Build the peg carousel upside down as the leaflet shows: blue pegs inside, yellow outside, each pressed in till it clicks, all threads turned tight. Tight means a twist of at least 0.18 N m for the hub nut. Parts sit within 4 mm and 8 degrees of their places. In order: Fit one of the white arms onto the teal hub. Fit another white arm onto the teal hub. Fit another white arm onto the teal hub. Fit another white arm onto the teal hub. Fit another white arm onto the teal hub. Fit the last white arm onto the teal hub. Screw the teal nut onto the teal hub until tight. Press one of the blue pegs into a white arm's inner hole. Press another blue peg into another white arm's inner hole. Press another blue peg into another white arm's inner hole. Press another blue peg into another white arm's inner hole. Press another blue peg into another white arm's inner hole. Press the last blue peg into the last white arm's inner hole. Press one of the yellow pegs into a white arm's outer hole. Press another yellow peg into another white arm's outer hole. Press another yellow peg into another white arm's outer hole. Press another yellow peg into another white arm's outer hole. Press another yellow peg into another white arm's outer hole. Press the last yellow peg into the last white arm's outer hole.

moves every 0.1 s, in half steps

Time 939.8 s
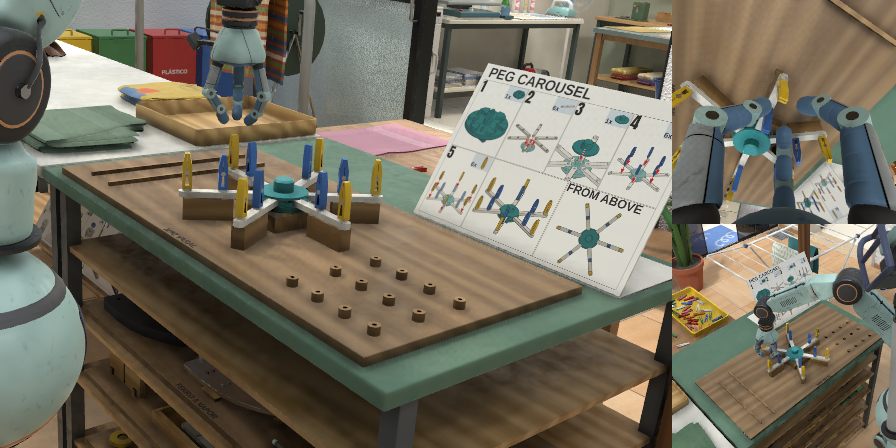C519 R468582607501600501585499553031t500477646i521512647m479512647e441484532

R578484514498558502500
R582496514500562502500
R580500514500562500500
R580500514500562500500
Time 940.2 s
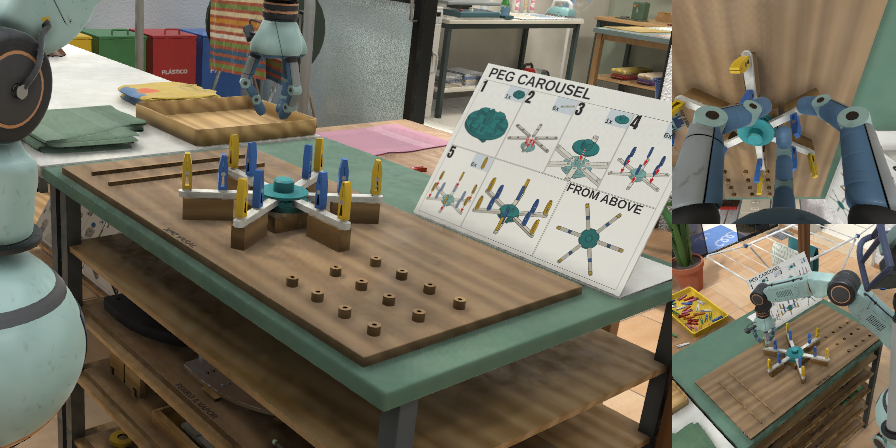C519 R485580610500600500599500511031t500477646i521512647m479512647e449492535

R580504514500558500500
R582510514500556498500
R566520512500544498500
R536534507502526498500
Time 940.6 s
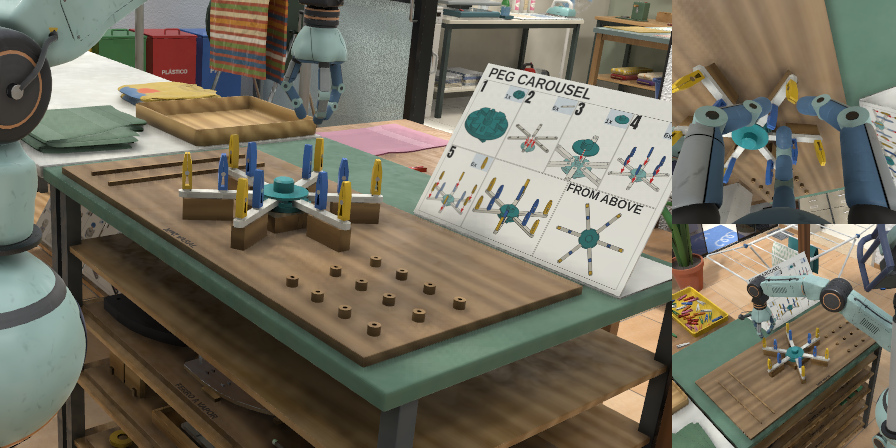C519 R502582613500600499596500471031t500477646i521512647m479512647e457505540

R512532504502512498500
R502516500
R500504500500500500500
hold
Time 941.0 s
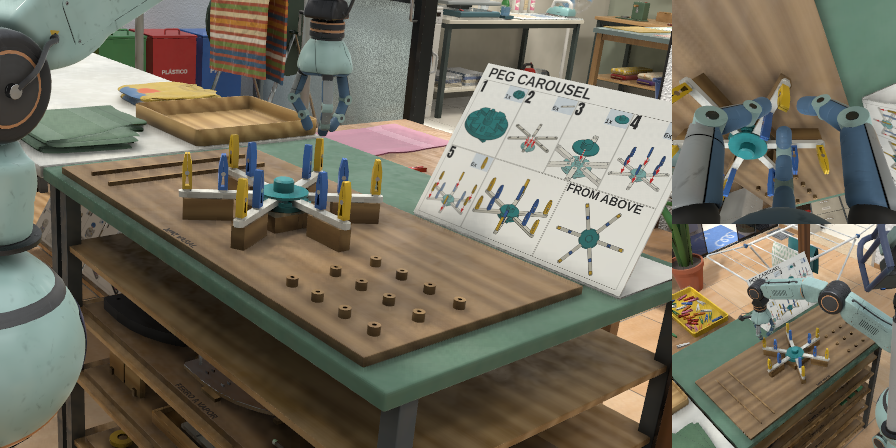C519 R503586613500600500594500465031t500477646i521512647m479512647e458507540

hold
R498520498500498500500
R496542496t500503500i497498500m503498500
R498550498t500503499i496498498m504498498
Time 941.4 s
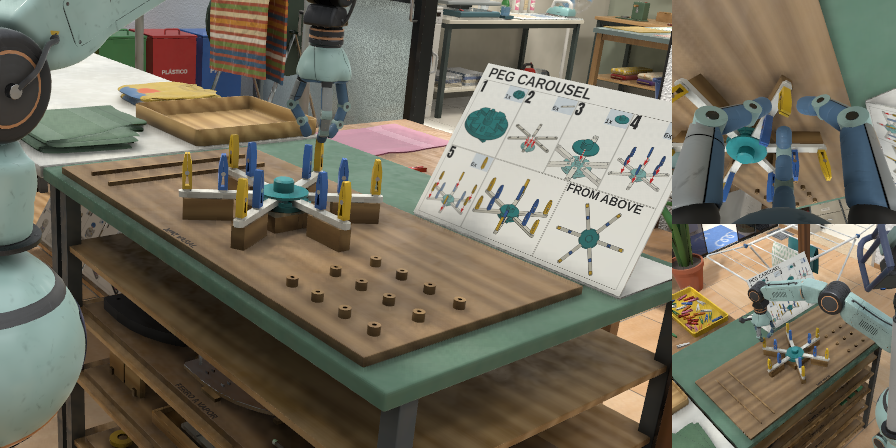C519 R503591613500600500594500466030t500478646i520511647m480511647e459508541

R500544500t500503500i497499500m503499500
R500526500t500502500i496498499m504498499
R500510500t500500501i500500501m500500501
Rt500502500i496498499m503498499
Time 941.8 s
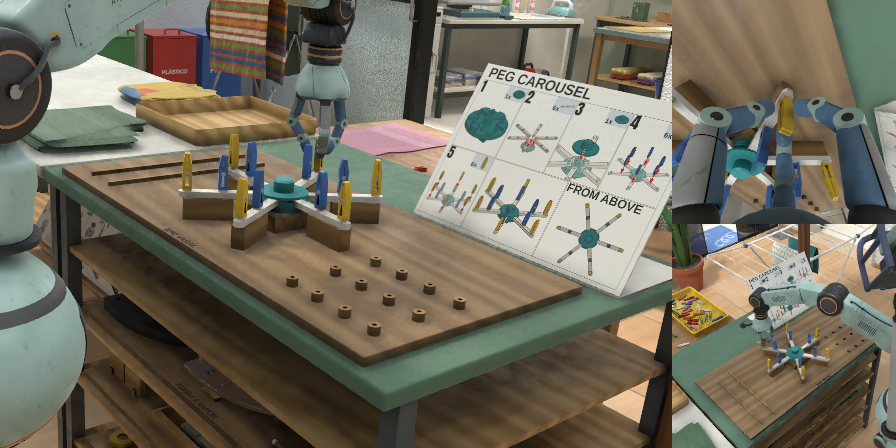C519 R503597613500600500594500466022t500480646i516509646m484510646e459510541

Rt500504501i497498501m503498501
hold
Rt500505500i497498500m500500501
Rt500506500i501500500m499501500
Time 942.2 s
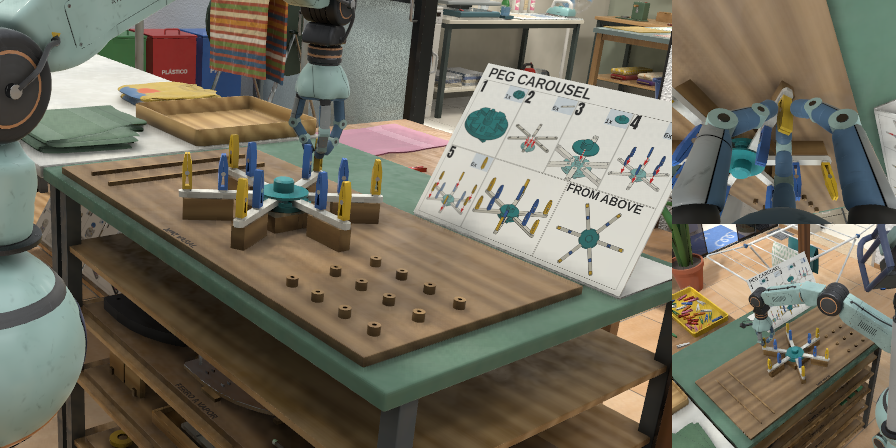C519 R503597613500600500594500466016t500485647i514508647m485508647e459510541

Rt500506500
Rt500505500
Rt500506500
Rt500503499i498499499m502499499
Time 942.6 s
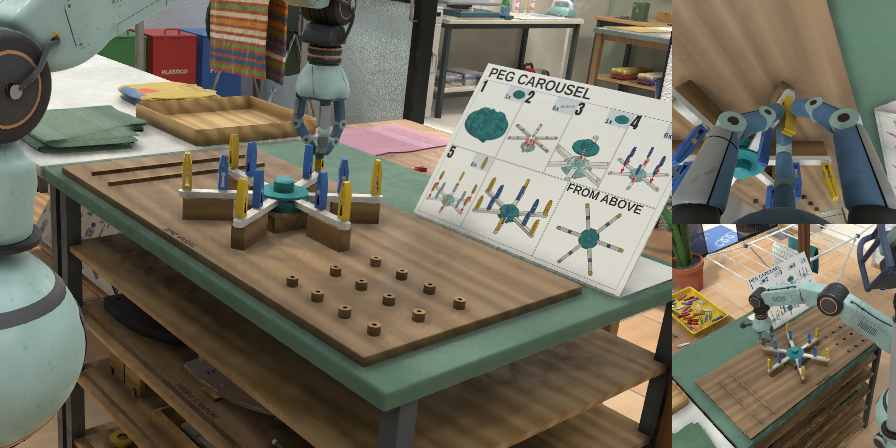C519 R503597613500600500594500466013t500492647i515508647m484509647e459510541

Rt500504497i493496497m507496497
Rt500507496i488494495m512493495
Rt500509495i486493493m514492493
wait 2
Ri488494494
hold
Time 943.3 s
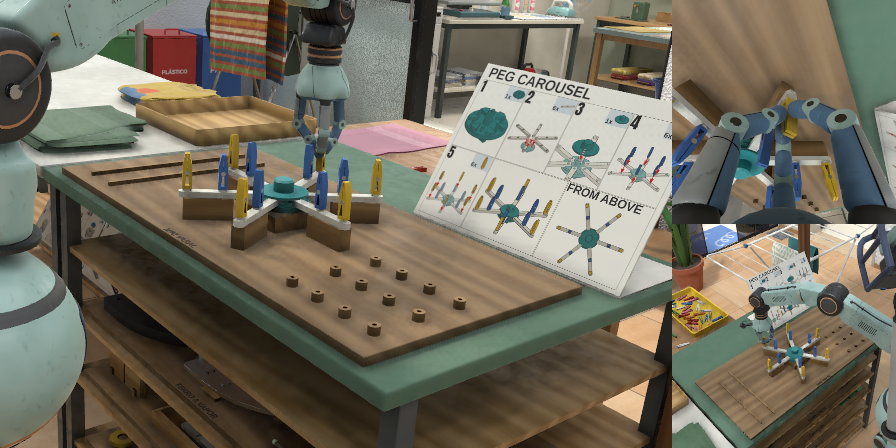C519 R503597613500600500594500466007t500495645i513506646m486507646e459510541

R502500500m513494494
hold
R502500498
R502500498
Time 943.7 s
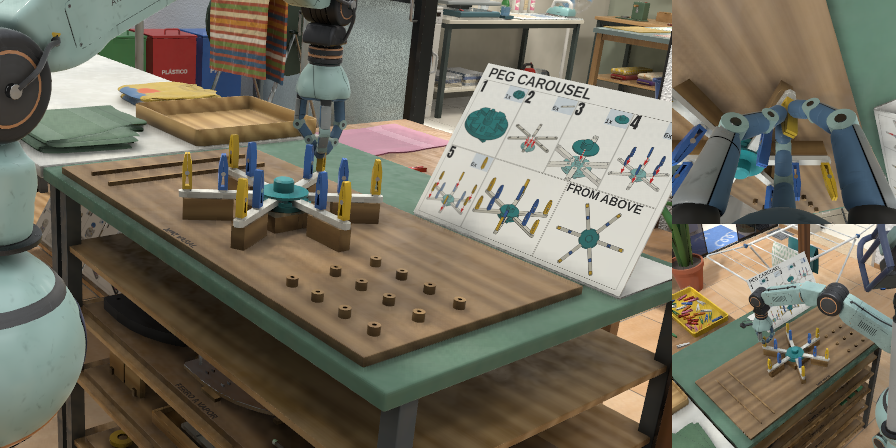C519 R503597613500600500594500466007t500495645i513506646m487507646e459510541

hold
R502500500
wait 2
R498500500
hold
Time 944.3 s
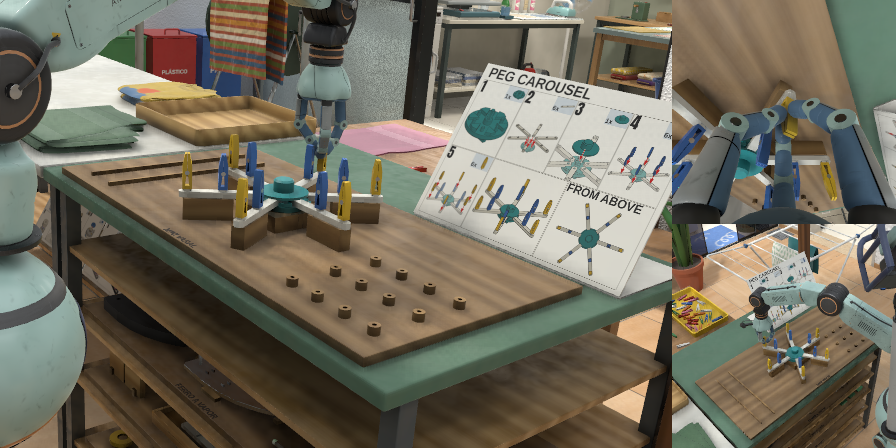C519 R504597613500600500594500466007t500495645i513506646m487507646e459510541

R498498502
R498500502
hold
hold
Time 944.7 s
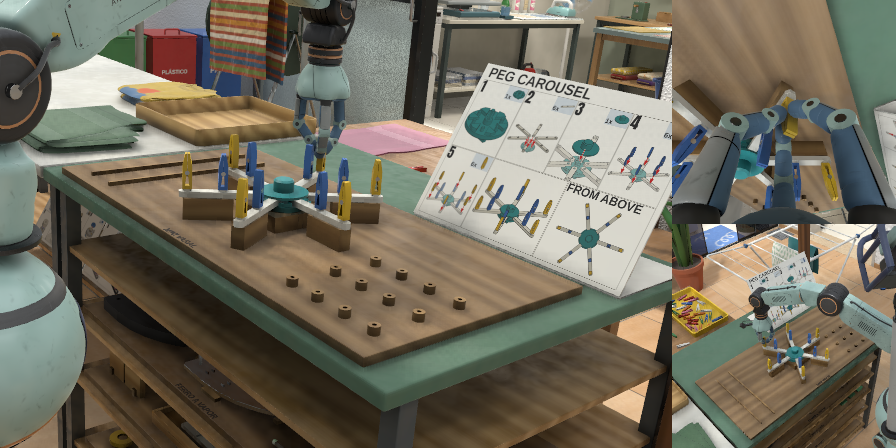C519 R503597613500600500594500466007t500495646i513506646m487507646e459510541

hold
Rt500503498i493497497m507497497
Rt500499500i499500500m501500500
Rt500498500i502501500m498501500
Rt500496500i503502500m496502500
Rt500486500i509506499m491505499
Rt500485501i510507500m491506500
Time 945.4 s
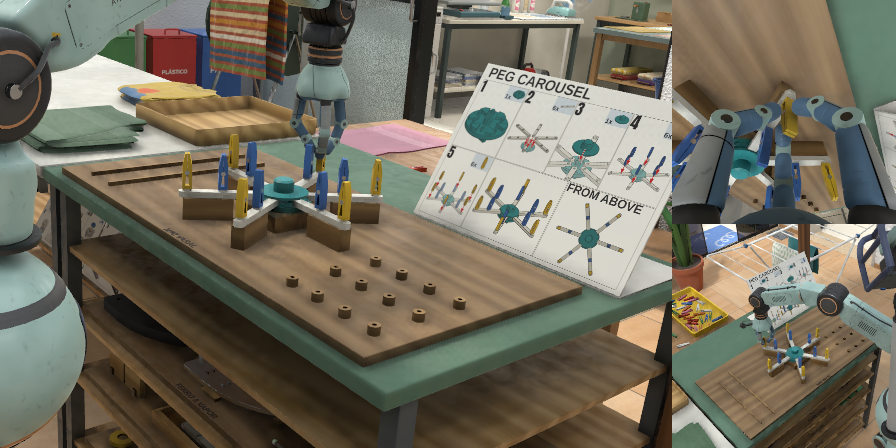C519 R503597613500600500594500466023t500485646i519510646m481510646e459510541

Ri504504500m496503500
Rm501500500
Rt500498500i498499500m502499500
hold
R500486500
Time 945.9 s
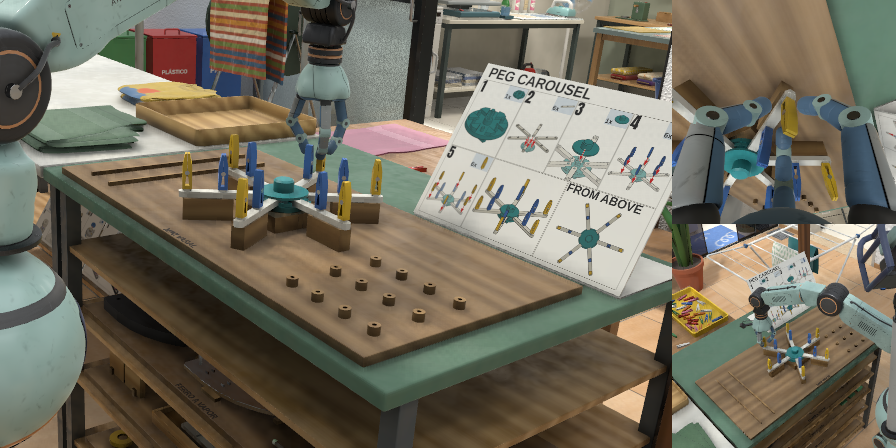C519 R503597613500600500594500466031t500477647i521512646m479512646e459510541

R500464500
R498436500
R498408498
R498394482500494500500
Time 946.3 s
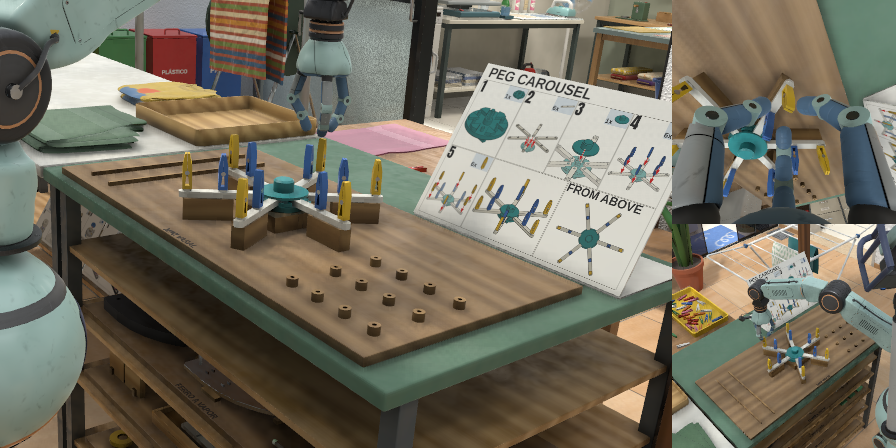C519 R503583613500600500594500466031t500476647i521512646m479512646e458505540

R497400456500486500500
R498420424498478500500t500488500i511506500m490506500
R497452394498468500500t500482500i515509500m485509500
R495472378498460500500
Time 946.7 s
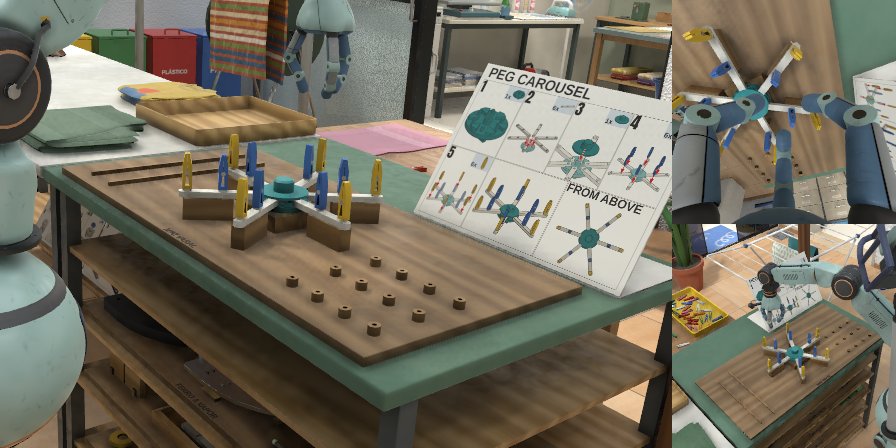C519 R502567598501600500598500482050t500466647i528516646m472516647e454486526

R495478374498456500500
R495478376498454502500i503502500
R495478376498452502500
R495480374498450500500
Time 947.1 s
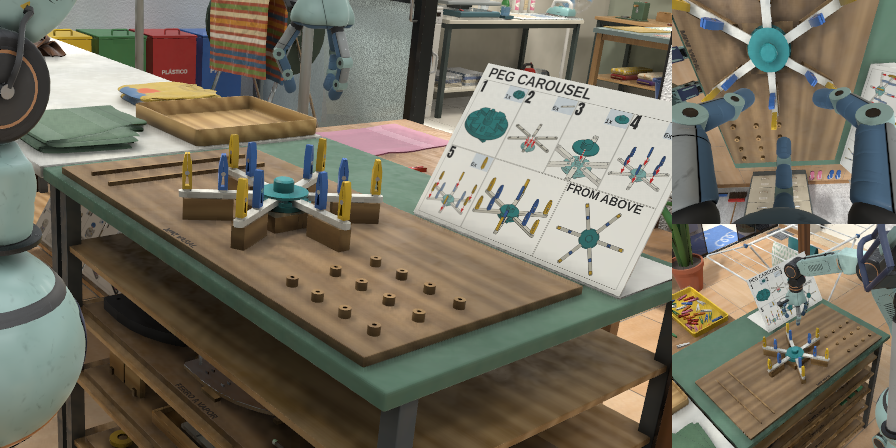C519 R501561571500600501599500517066t500459647i535520646m464520646e447470507

R493480374498450500500
R493478374496450500500
R495478374496450500500
R497478374498452500500
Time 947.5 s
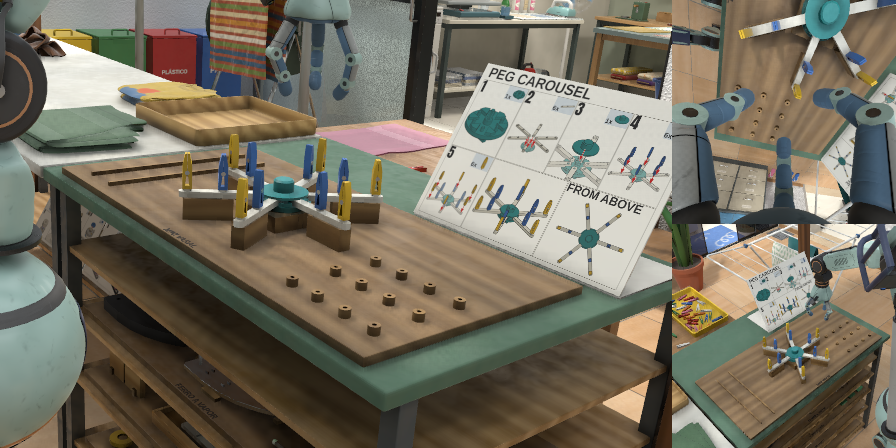C519 R500557543500600501586499552066t500459647i535520646m464520646e438460490

R497480374498456500500
R495480378496462500500
R495480386496468500500
R499482406496478500500
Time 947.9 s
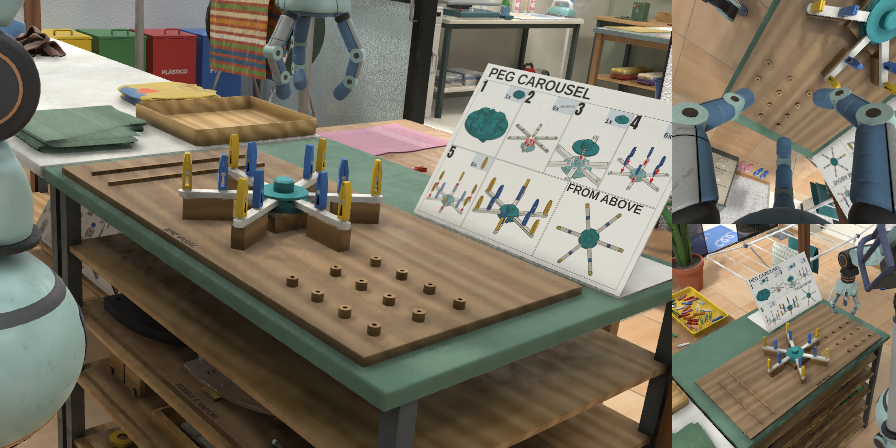C519 R498552517500600501567499574066t500459647i535520646m464520646e426456479

R500488428
R499494456
R500498482498500500500
hold
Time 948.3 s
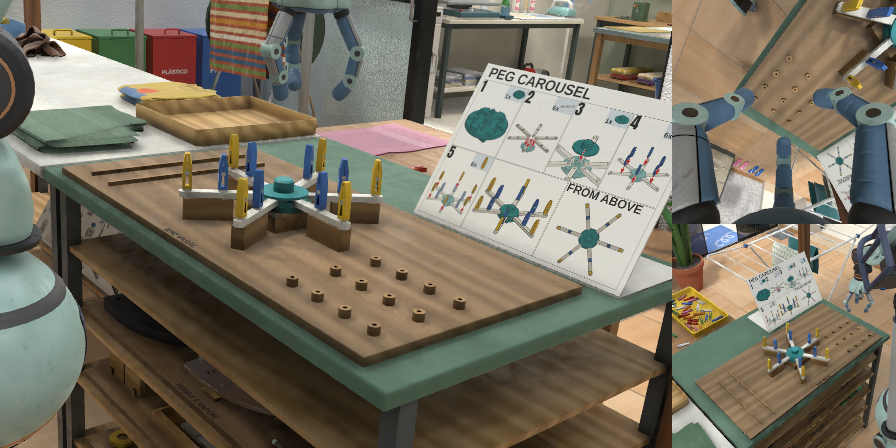C519 R498550506500600500564499577066t500459647i535520646m464520646e422455477

hold
hold
hold
R492510516500482500500t500506500i495497500m505497500
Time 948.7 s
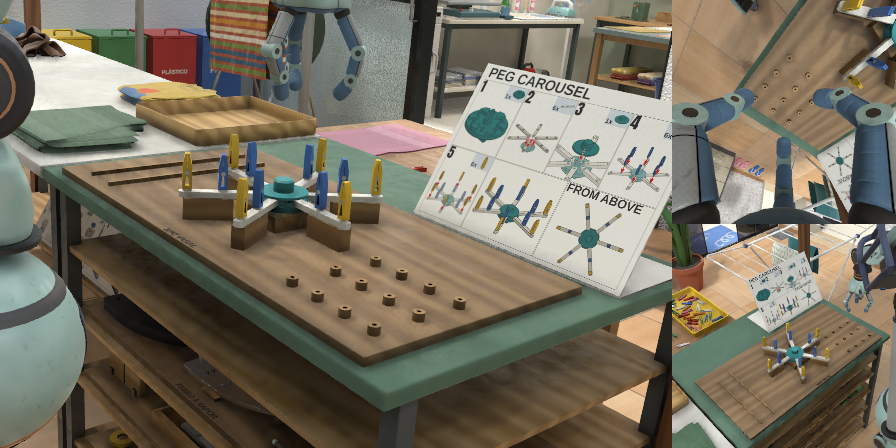C519 R498550506500600500564500577066t500459647i535520646m464520646e422455477

R479524533500462500500t500512500i490494500m510494500
R471532547500444500500t500512500i490494500m510494500
R469536553500430500500t500512500i490494500m510494500
R469536553500424500500t500502499i497498499m503499499
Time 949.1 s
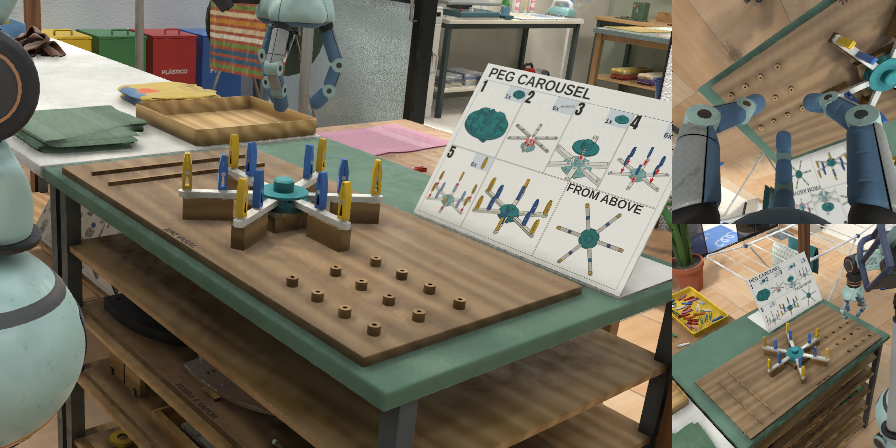C519 R493557516501600500529500596042t500472647i525514647m474514647e424455478

R469534549500422502500t500506498i493496497m508496497
R471532547500422500500t500501500i499500500m501500500
R473532545500424500500t500505499i495497499m505497499
R473532545500422500500t500507499i492496498m507496498
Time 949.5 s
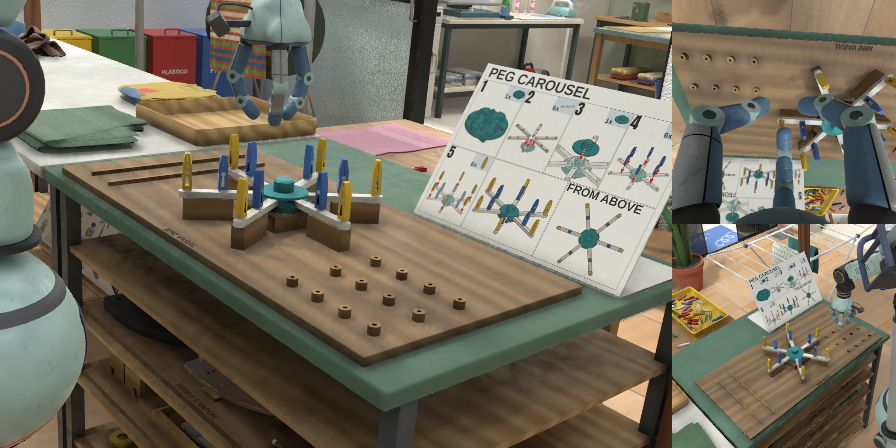C519 R486564526500600499471501596033t500476646i521512645m479512645e427456481

R473530547502422500500t500499501i501500501m500500501
R471534547502422500500t500502500i498499500m503498500
R471540547500424500500t500497501i503502502m497502502
R477554539500426500500
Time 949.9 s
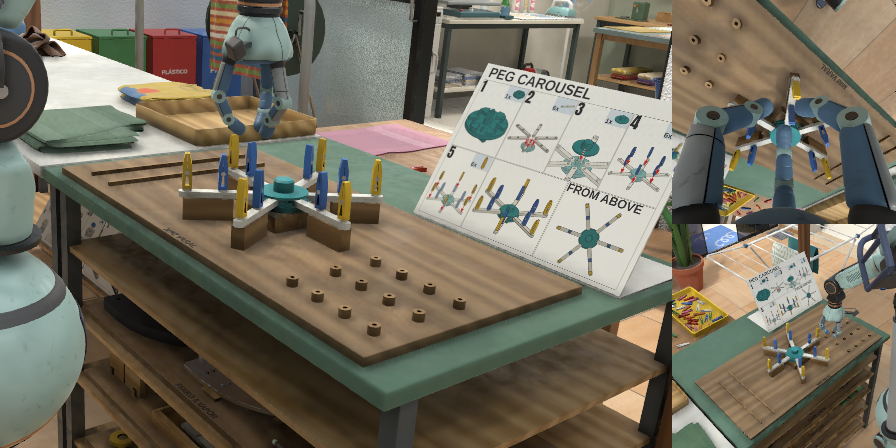C519 R480572536500600499423501563026t500479646i518511645m482510645e431457486

R483568530500432500500t500498501i502501501
R492566516502456500500
R498552504502484500500
R498528498
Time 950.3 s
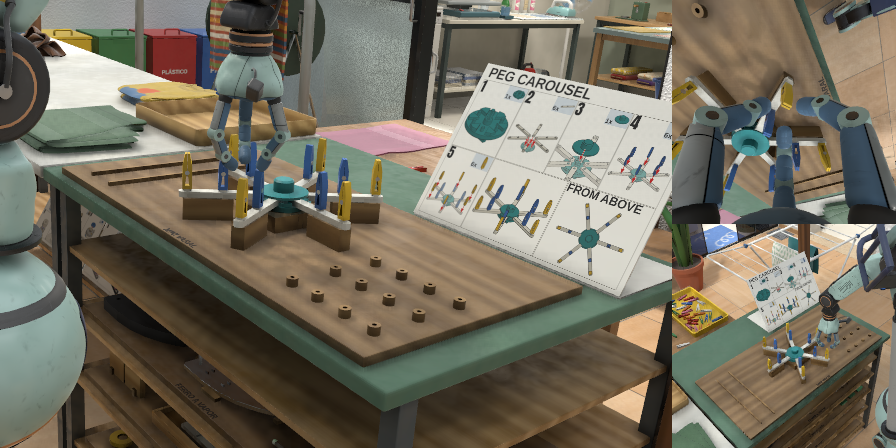C519 R478585540500600500406500534030t500476647i520511646m480512646e437461494

hold
hold
R500498500500500500500
R500502500
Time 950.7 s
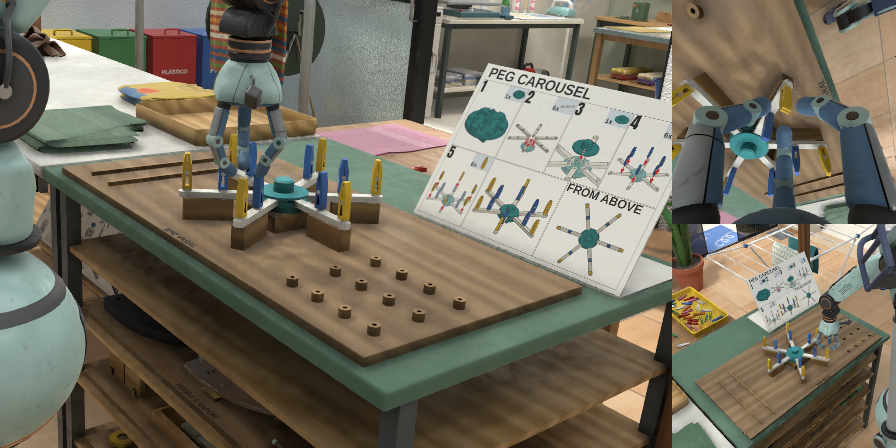C519 R478586540500600500406500534030t500476647i520511646m480512646e437461494

R500520504
R498538506t500504500i497498500m503498500
R498546504t500503499i497498499m503498499
R500542500t500503500i498499500m502498500
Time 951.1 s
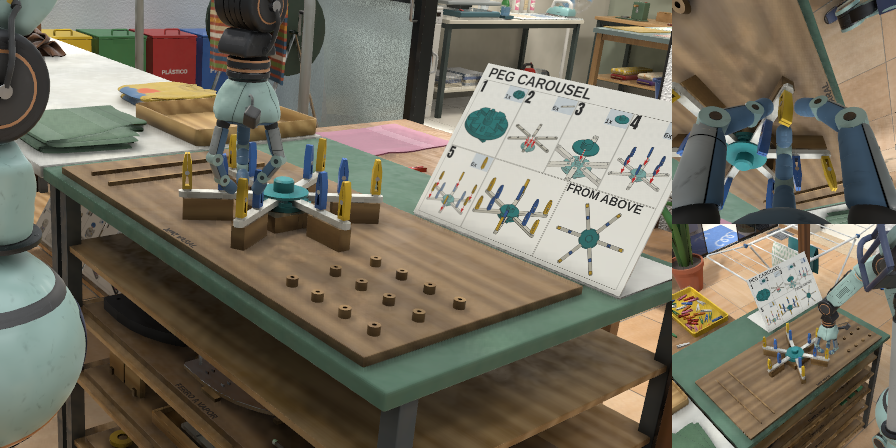C519 R477594541500600500406500534025t500479646i518510646m482510646e441463498

R500526498t500503499i497498499m503498499
Rt500499501i501501501m499500501
Rt500503499i496498499m504498499
Rt500504501i497499501m503499501
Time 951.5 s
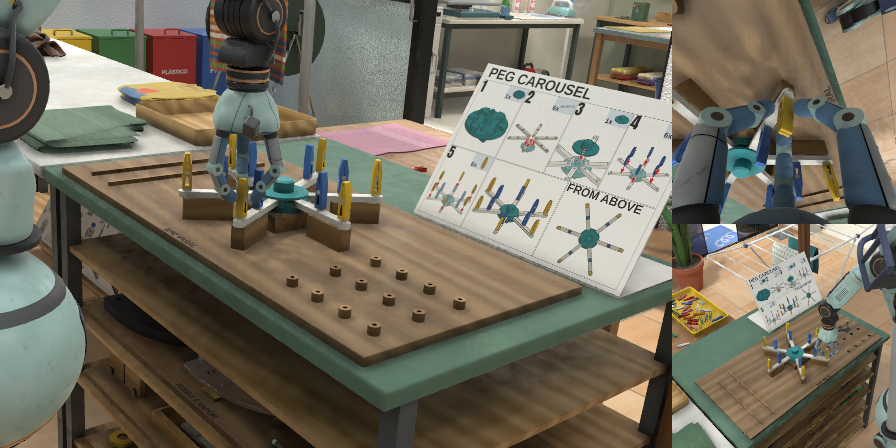C519 R477596541500600500406500534021t500482646i516509646m484509646e442464500

Rm503498500
Rt500504501i497498501m503498501
Rt500505500i500499500m502499500
Rt500506500i500500499m500501500
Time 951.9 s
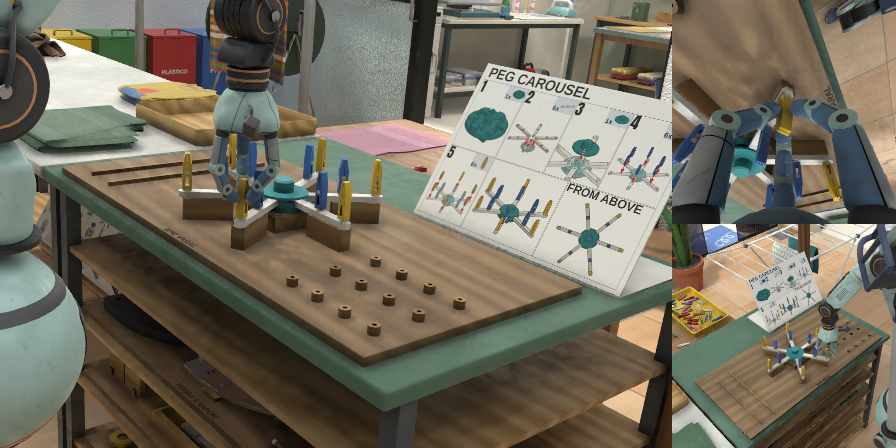C519 R477596541500600500406500534014t500487647i515508647m486508647e442464500

Rt500506499i500501499m500501499
Rt500502499i496498499m504498499
Rt500504497i491495496m510494495
Rt500506496i487492494m514491493
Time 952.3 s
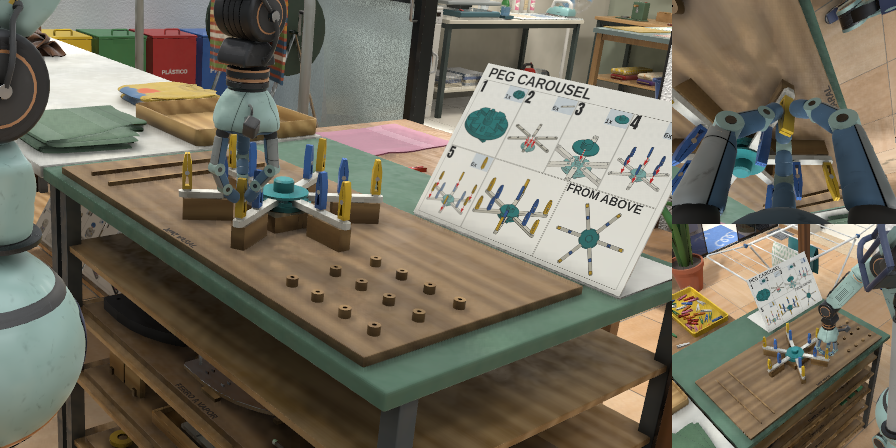C519 R477596541500600500406500534011t500490646i514507646m487507646e442464500

Rt500508495i486493493m514493492
Ri487495494m514494493
Rt500505498i491498496m510497496
Rt500504498
hold
Ri490497496m510496495
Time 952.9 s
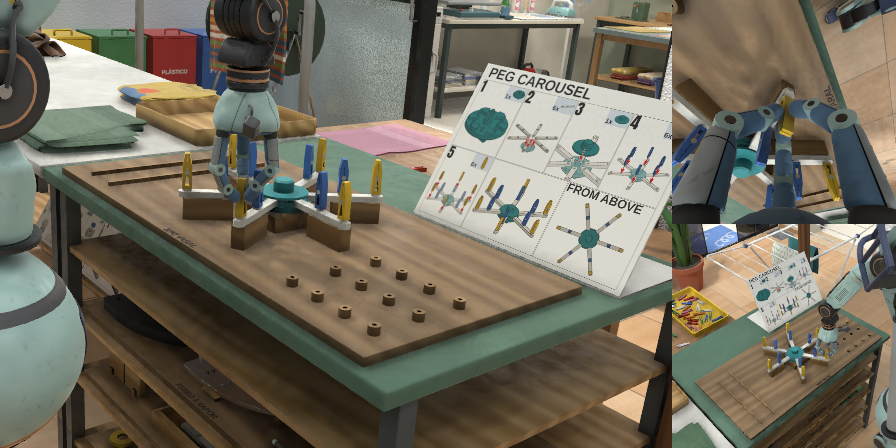C519 R477596541500600500406500534010t500491646i513507646m487507647e442464500

R498500502
hold
hold
R498500500
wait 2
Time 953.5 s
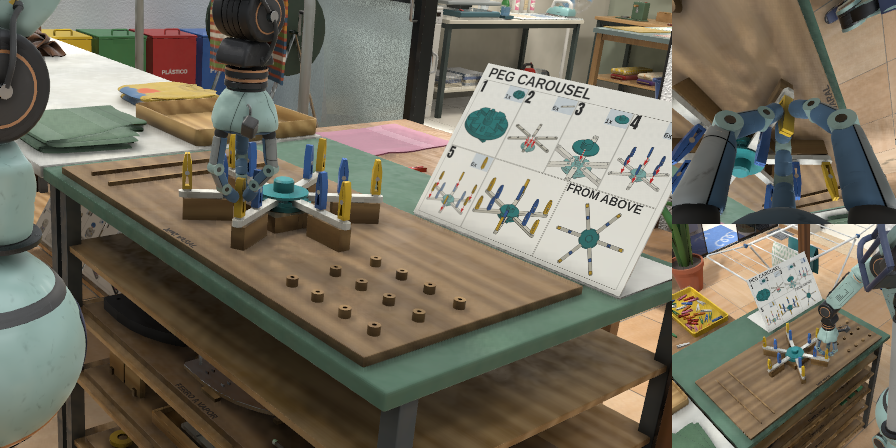C519 R477596541500600500406500534012t500490646i514507647m486507647e442464500

hold
Rt500502499i495499498m506498498
Rt500501500i499500500m501500500
Rt500498500i502501500m498501500
Rt500496500i503502500m496502500
Rt500487500i508505500m492505500
Ri508505500m493505500
Ri504503500m497503500
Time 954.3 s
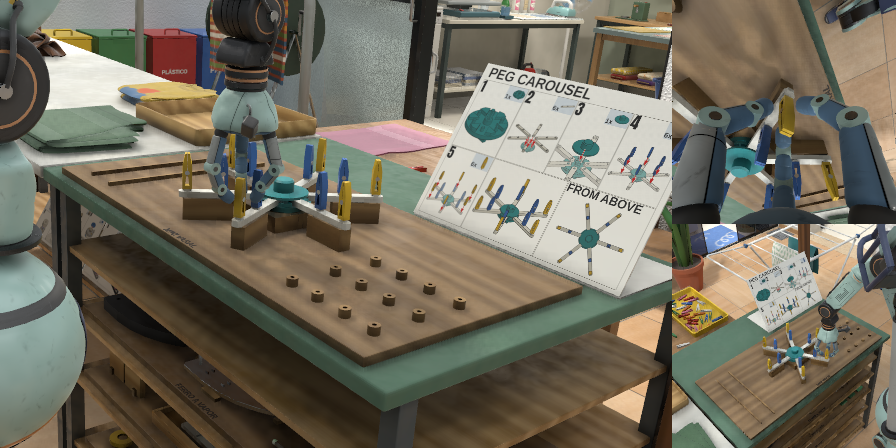C519 R477596541500600500406500534031t500478646i521511647m479511647e442464500

Ri500501500
hold
hold
R500488500
R500466500
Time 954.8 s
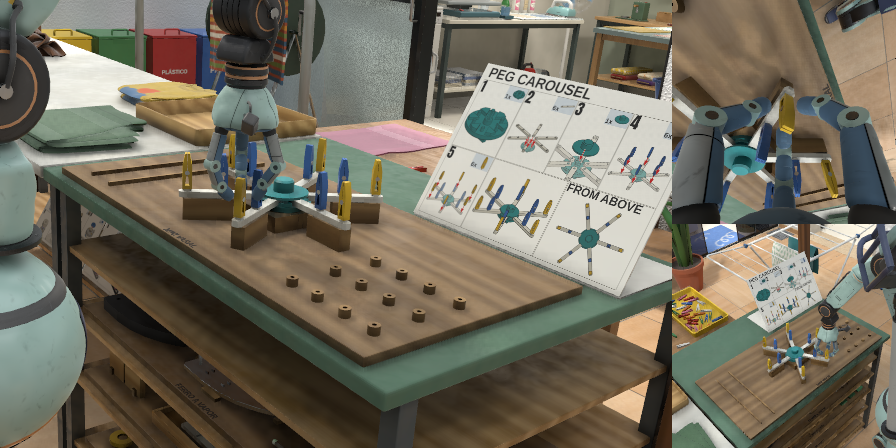C519 R477594541500600500406500534031t500477646i520512647m479512647e441464499

R498440498
R496416494
R491404478t500488500i510506500m490506500
R479406451t500482500i515509500m485509500
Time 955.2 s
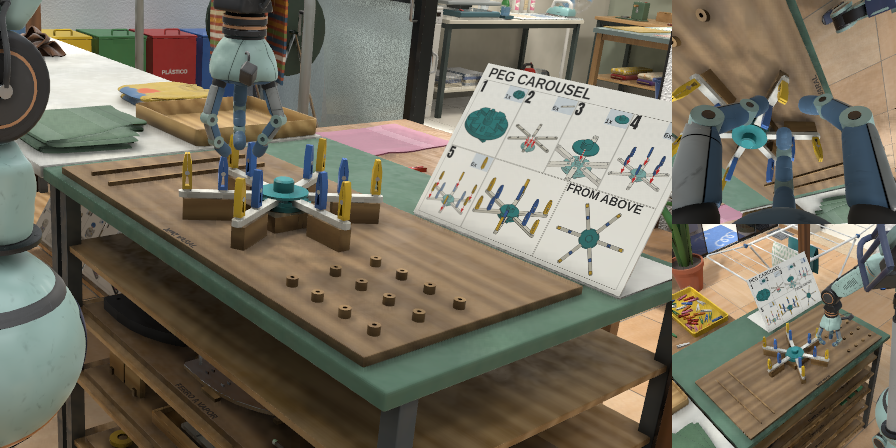C519 R475576538500600500406500534042t500470646i525514647m475514647e432458489

R468416427
R460434409
R459448405
R460454409
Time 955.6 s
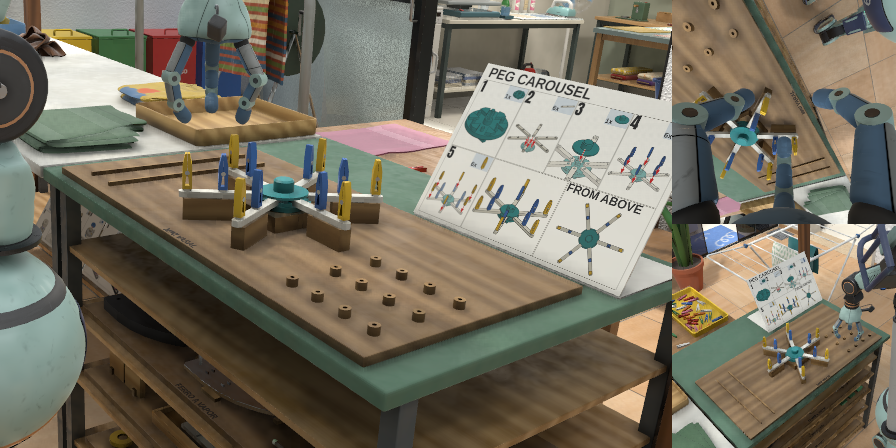C519 R467562519501600501406500534066t500459646i535520647m465521647e414454469

R466462425
R474470443
R485484466
R494494486
